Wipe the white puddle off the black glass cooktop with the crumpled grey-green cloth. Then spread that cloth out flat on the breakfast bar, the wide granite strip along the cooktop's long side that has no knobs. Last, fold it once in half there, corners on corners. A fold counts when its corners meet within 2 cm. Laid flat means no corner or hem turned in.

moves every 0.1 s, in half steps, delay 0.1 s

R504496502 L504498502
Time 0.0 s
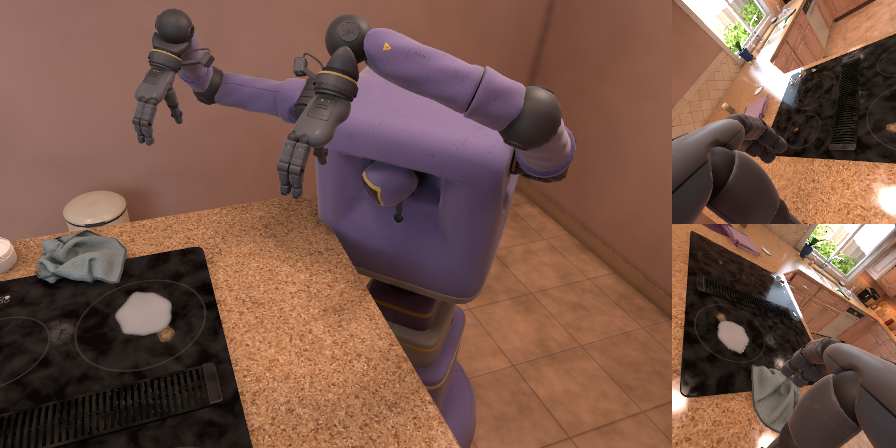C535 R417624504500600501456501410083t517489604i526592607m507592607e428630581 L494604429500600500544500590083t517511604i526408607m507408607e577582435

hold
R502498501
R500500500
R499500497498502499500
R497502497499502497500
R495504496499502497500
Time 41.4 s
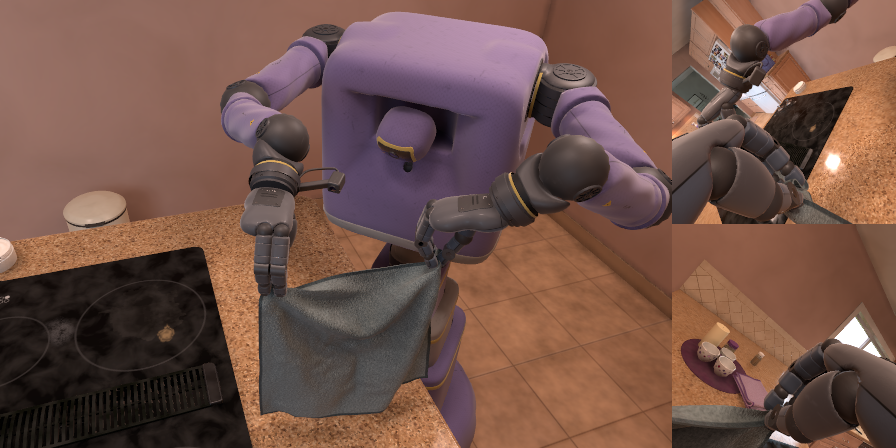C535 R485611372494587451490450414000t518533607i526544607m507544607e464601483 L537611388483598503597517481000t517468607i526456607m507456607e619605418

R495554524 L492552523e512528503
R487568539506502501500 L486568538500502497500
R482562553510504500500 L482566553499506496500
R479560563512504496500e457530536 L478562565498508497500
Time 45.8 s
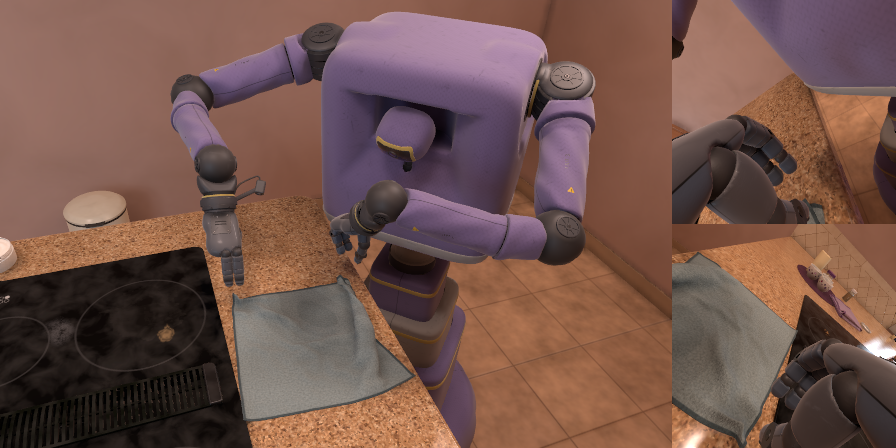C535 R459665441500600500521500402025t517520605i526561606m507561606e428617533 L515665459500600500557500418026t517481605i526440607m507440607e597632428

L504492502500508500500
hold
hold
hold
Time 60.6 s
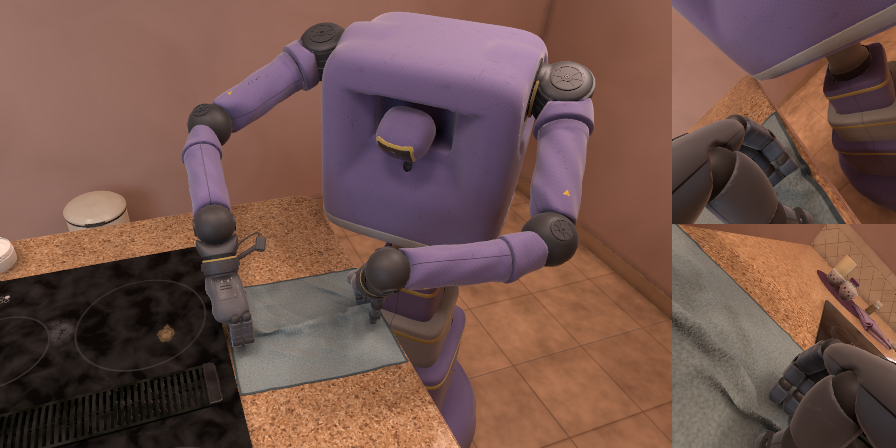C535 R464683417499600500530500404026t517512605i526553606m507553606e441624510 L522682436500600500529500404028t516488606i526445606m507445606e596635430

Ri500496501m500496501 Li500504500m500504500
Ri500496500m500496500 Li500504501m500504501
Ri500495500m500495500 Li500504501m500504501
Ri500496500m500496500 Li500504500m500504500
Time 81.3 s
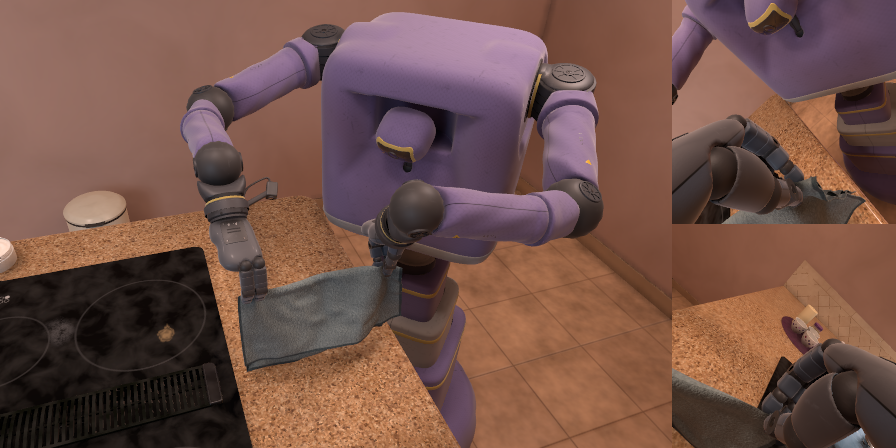C535 R474642400505599484532483407000t517529605i526540606m507540606e445610499 L526641419500600500532500405000t517466607i526455608m507455608e596613422

hold
hold
hold
hold
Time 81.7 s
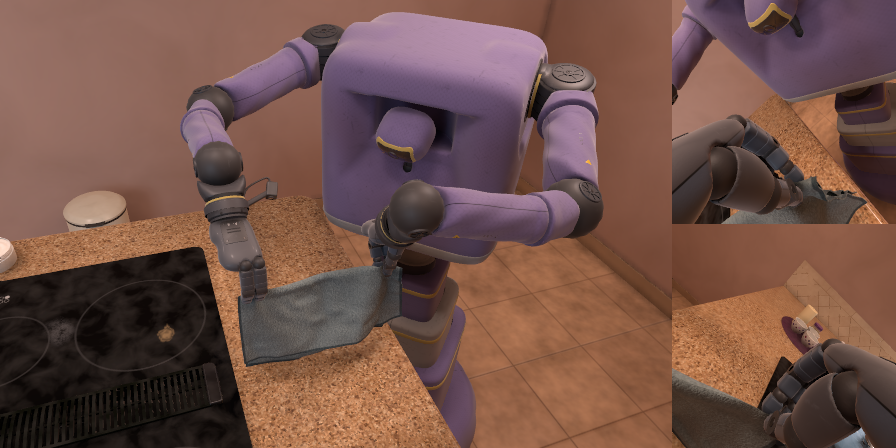C535 R474642400505599484532483407000t517529605i526540606m507540606e445610499 L526641419500600500532500405000t517466607i526455608m507455608e596613422

hold
hold
hold
hold
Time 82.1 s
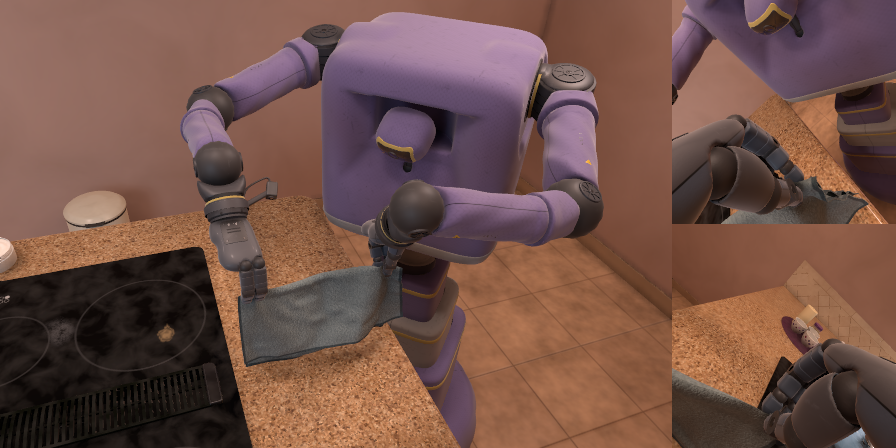C535 R474642400505599484532483407000t517529605i526540606m507540606e445610499 L526641419500600500532500405000t517466607i526455608m507455608e596613422

hold
hold
hold
hold
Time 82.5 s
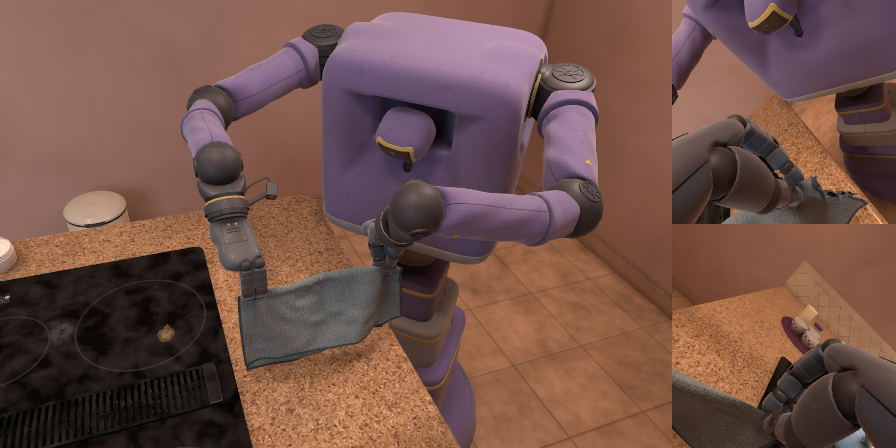C535 R474642400505599484532483407000t517529605i526540606m507540606e445610499 L526641419500600500532500405000t517466607i526455608m507455608e596613422

hold
hold
hold
hold
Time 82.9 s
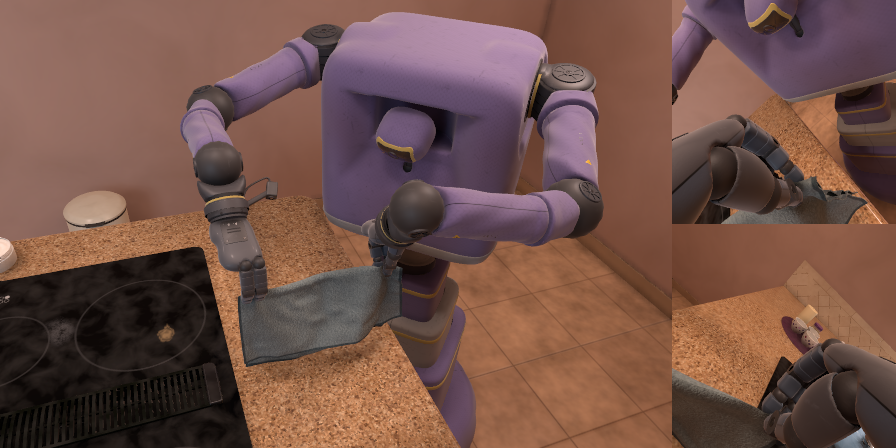C535 R474642400505599484532483407000t517529605i526540606m507540606e445610499 L526641419500600500532500405000t517466607i526455608m507455608e596613422

hold
hold
hold
hold
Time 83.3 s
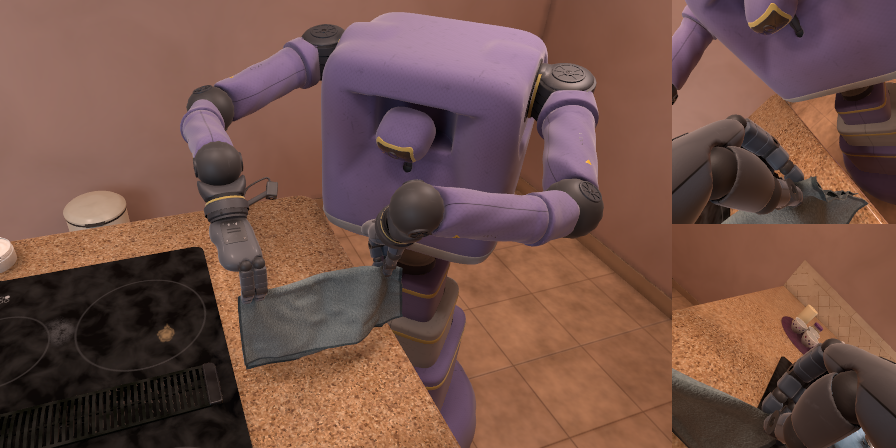C535 R474642400505599484532483407000t517529605i526540606m507540606e445610499 L526641419500600500532500405000t517466607i526455608m507455608e596613422

hold
hold
hold
hold
hold
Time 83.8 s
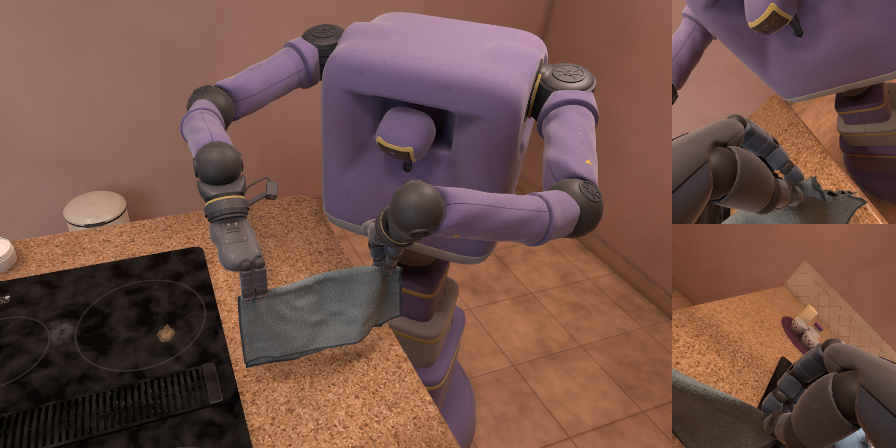C535 R474642400505599484532483407000t517529605i526540606m507540606e445610499 L526641419500600500532500405000t517466607i526455608m507455608e596613422

hold
hold
R495506516 L499516518
R486518532 L494534536
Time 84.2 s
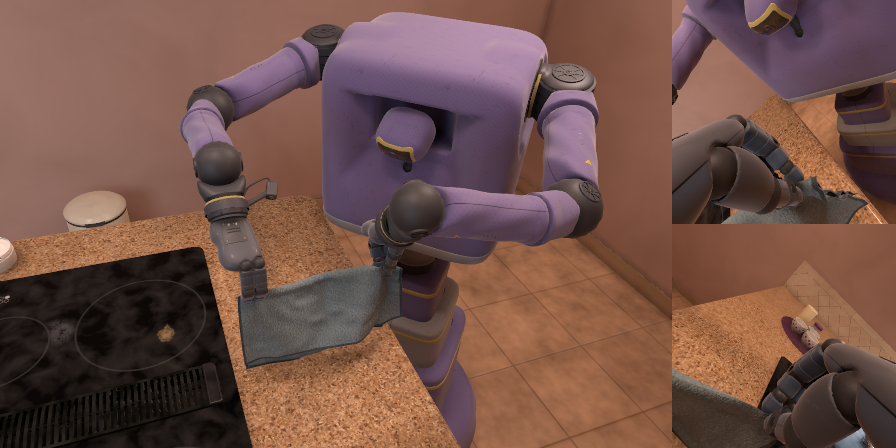C535 R474642400505599484532483407000t517529605i526540606m507540606e445610499 L526642419500600500532500405000t517466607i526455608m507455608e596613422

R481522549 L491536551
R480518557 L485528561
R479516563 L483522565
R480514564 L480518564
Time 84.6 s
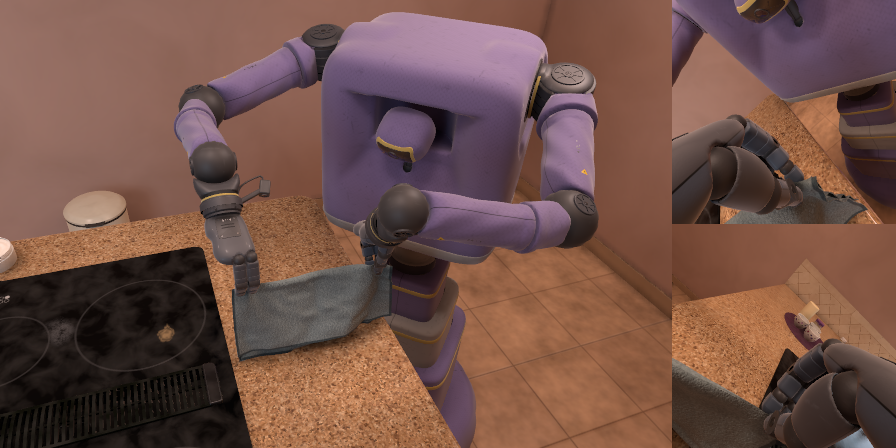C535 R469647410505598483532483407000t517529605i526540606m507540606e439614508 L523649430500600500532500405000t517466607i526455608m507455608e597619423

R480518564499500498500 L480518564496500498500
R482524563496500498500 L480520564490500497500e481506509
R482528560493500498500 L482526563488500497500
R484532559493500498500 L484530559486500495500
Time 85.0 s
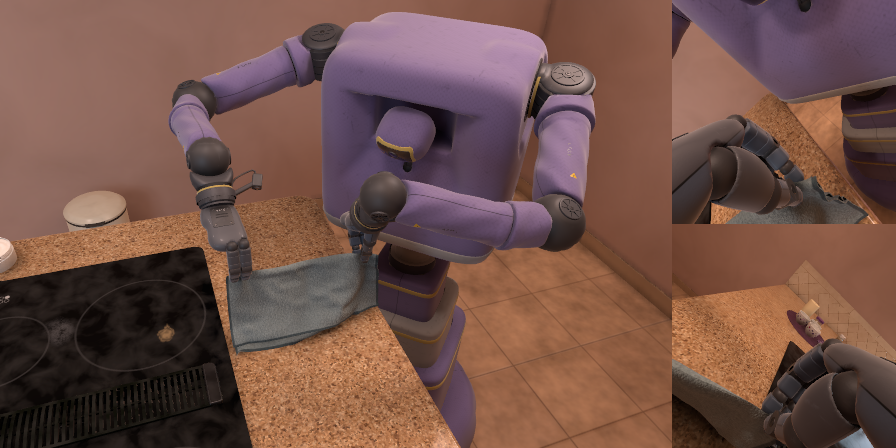C535 R465652424506598481531480407000t517529605i526540606m507540606e432616521 L518654444502600495532494405000t517466607i526455608m507455608e594623425

R484538556496500498500 L484534556486500495500
R483542552496500498500e487506554 L483536552485500496500
R485546548494500499500 L487540549488500497500
R487548547494500499500 L488542548490500497500
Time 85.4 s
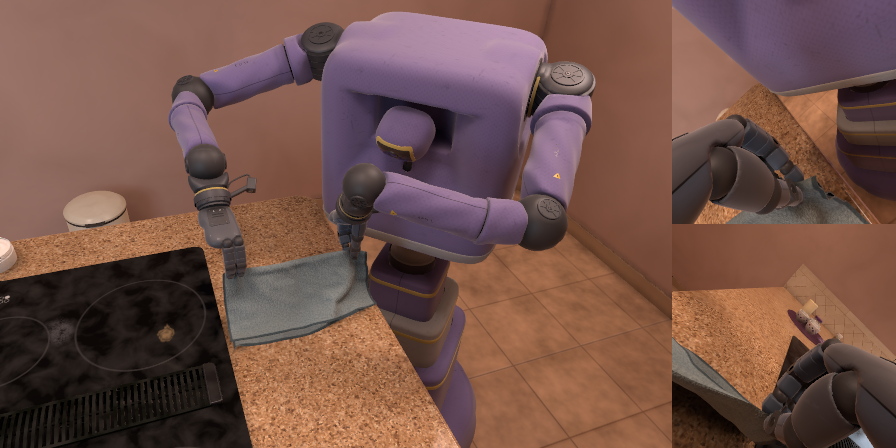C535 R461661435507597477531476408000t517529605i526539606m507540606e428619535 L514662455505599484532483407000t517466607i526455608m507455608e588625428

R490552544 L489544545493500498500
R491552541 L488546541
R490552537 L490546537
R489548535 L492544536
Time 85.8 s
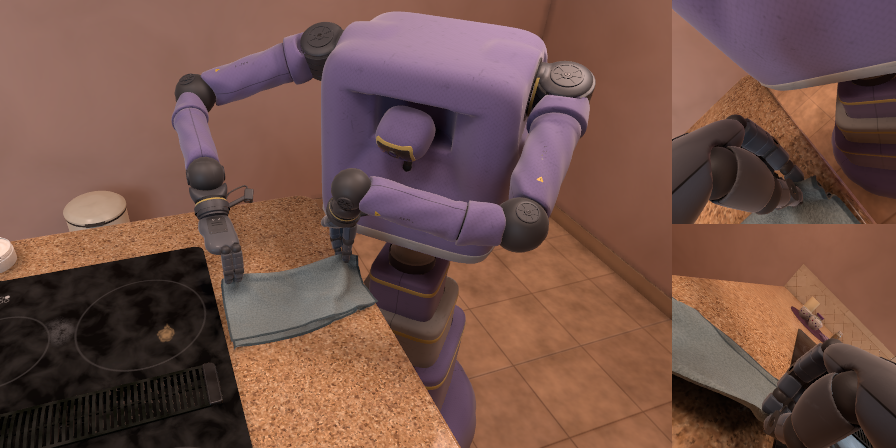C535 R458672444508597475531474408000t517529605i526539606m507540606e427621545 L511672464507598481531479407000t517466607i526455608m507455608e583629432

R492538530 L492536530
R495528524 L495528524
R499514513 L499514513
hold
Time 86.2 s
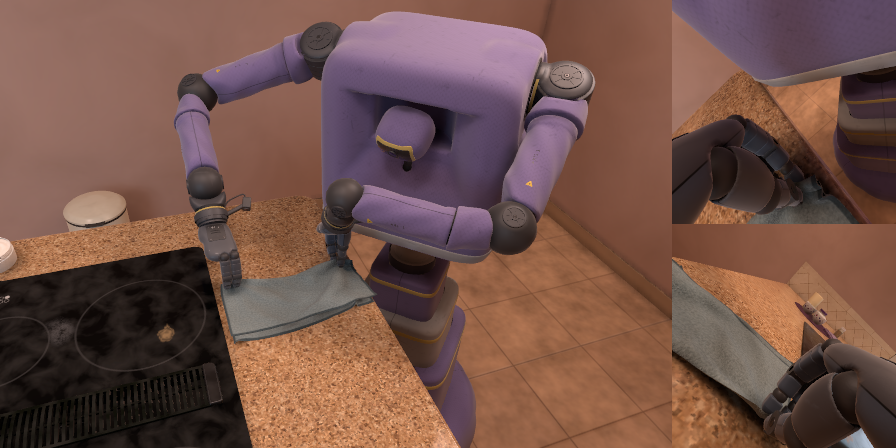C535 R456681450508597475531474408000t517529605i526540606m507540606e427623550 L509680470507598481531479407000t517466607i526455608m507455608e581634436

hold
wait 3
R504494499 L504496499
hold
hold
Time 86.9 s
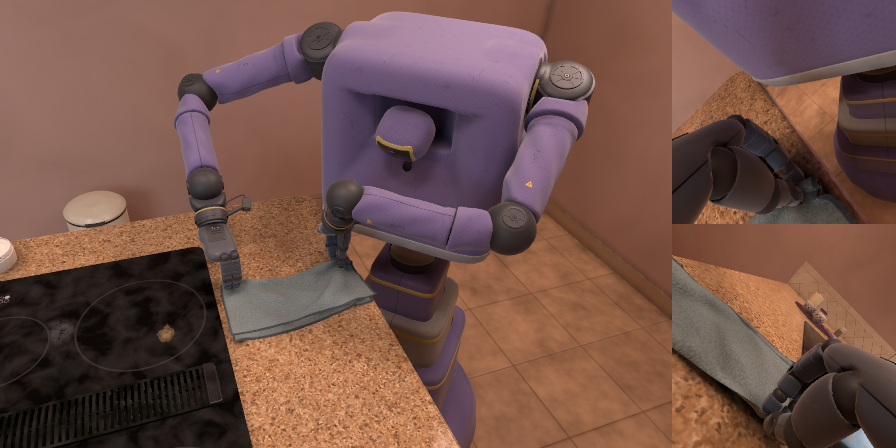C535 R456680450508597476531474408000t517529605i526540606m507540606e427623550 L509680470507598481531479407000t517466607i526455608m507455608e581634436

hold
R504492502t502519493i500489493m500495497 L504494502t502476490i500514491m500508495
R504488502t501507497i500503498m500506499 L504488502t501492496i500502496m500498498
R501486502t500494500i500520502m500517501 L503486500t500510499i500488499m500488500
R501486502t499488501i500521501m500521501 L501486502t500515499i500484499m500485499
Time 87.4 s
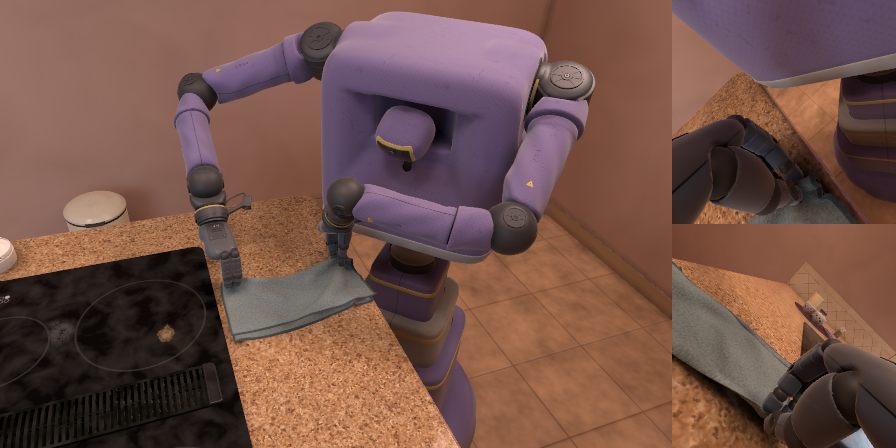C535 R456679450508597475531474408000t518530605i526542606m507542606e427622550 L510679470507598481531479407000t517466606i526453607m507453607e581634436

R504486502t499486501i500519500m500517500 L501486502t500520499i500483499m500484499
R506480501i500510499m500510499 L503480500t500512500i500491500m500491500
R506460498t500497500i500504499m500504499 L506462498t500505500i500497500m500497500
R505442494i500501500m500501500 L512446489
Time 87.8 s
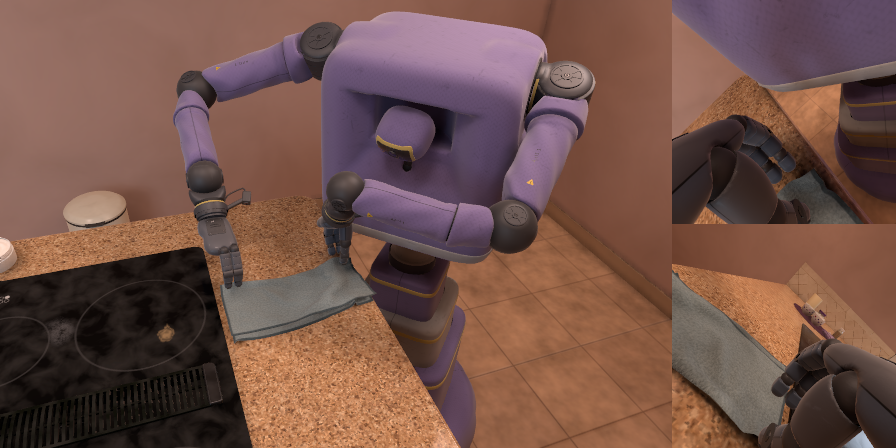C535 R456676450508597476531474408030t517518605i526563606m507563606e427621551 L509675470507598481531479407031t517483606i526437606m507437606e581633435

R507444490506500501500 L527446466504498502500
R508456484511500505500 L544454441508496504500
R511466482514500505500 L553464424510496503500e567484463
R510472480512500503500 L557470419510496503500e570484466
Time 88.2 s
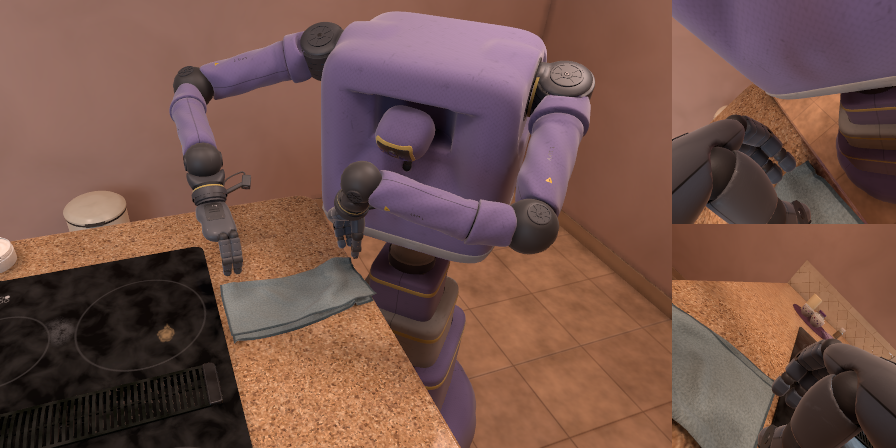C535 R457665447506598480531480407030t517518606i526563607m507563607e426618548 L516665461505599484533484407030t517483606i526437607m507437607e587629430

R510474480512500503500 L558472420511496505500
R510474480512500506500 L558474420511496505500
R512474479512500506500e504484455 L558474420510496503500
R509474479512500503500 L557476421510494503500
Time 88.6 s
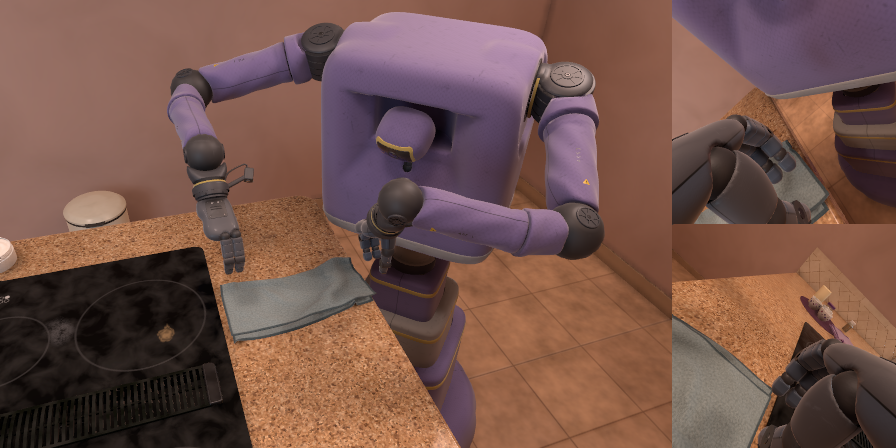C535 R459660443503599490532489406030t517518606i526563607m507563607e426617540 L528660443503600492536492407030t517483606i526437607m507437607e602626424

R509476481512500503500 L553476427508496504500
R508480484511500505500 L547480436507496502500
R508484487507500502500 L536482451506498501500
R507488492504500502500 L525488467504498502500
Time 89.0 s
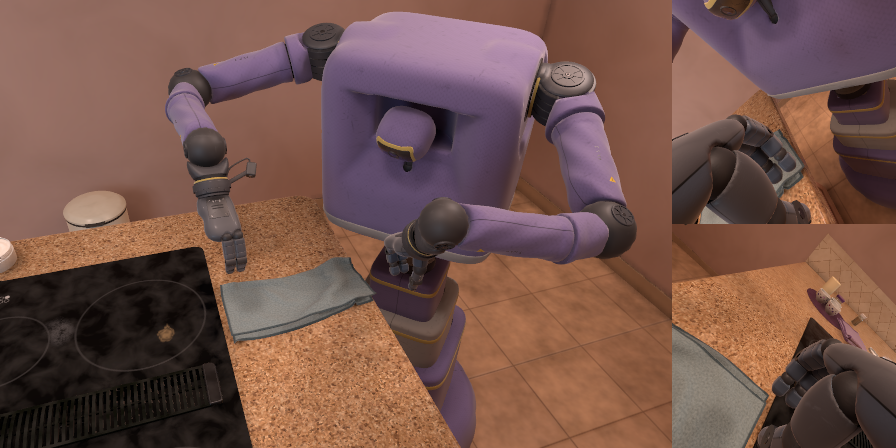C535 R460656439500600498532498405030t517518606i526563607m507563607e427614532 L538655428501600498540498408030t517483606i526437607m507437607e613624422

R503492498 L514492485
hold
R501498502500500500500
hold
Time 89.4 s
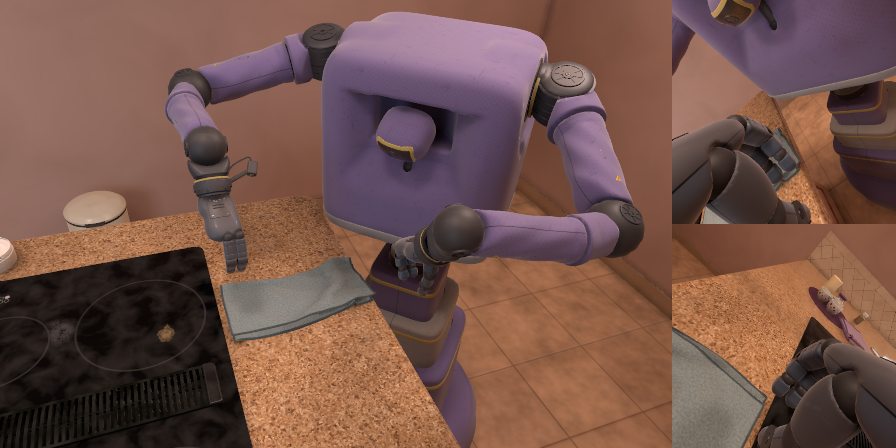C535 R460655438499600499532500405030t517518606i526563607m507563607e428613530 L540654425500600500540500408030t517483606i526437607m507437607e616623422

hold
L501498502
hold
R500498503 L500500503
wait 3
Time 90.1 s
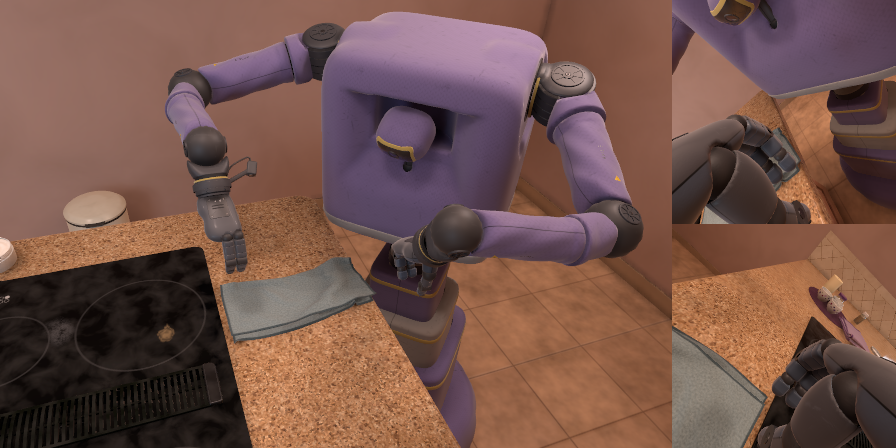C535 R460655438499600500532500405030t517518606i526563607m507563607e428613530 L540654425500600500540500408030t517483606i526437607m507437607e615623422

hold
hold
hold
hold
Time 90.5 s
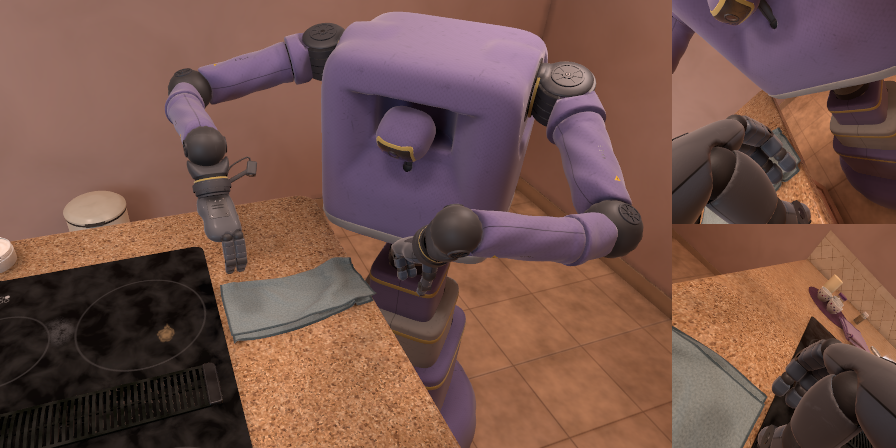C535 R460655438499600500532500405030t517518606i526563607m507563607e428613530 L540654425500600500540500408030t517483606i526437607m507437607e615623422

hold
hold
hold
hold
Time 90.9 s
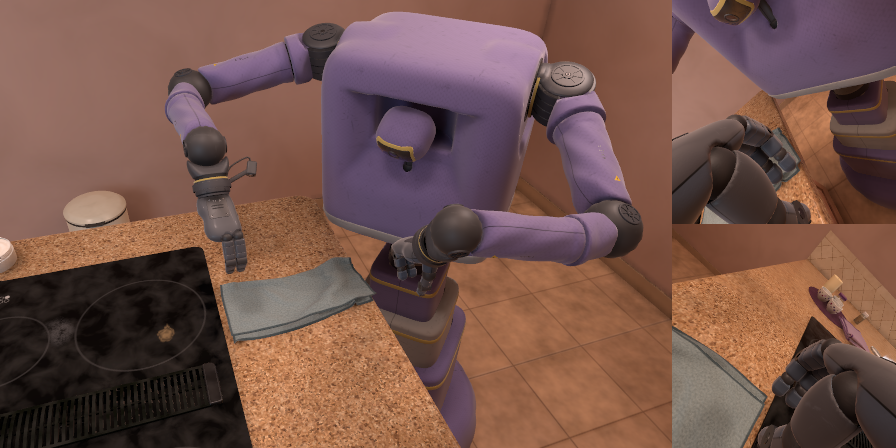C535 R460655438499600500532500405030t517518606i526563607m507563607e428613530 L540654425500600500540500408030t517483606i526437607m507437607e615623422

done
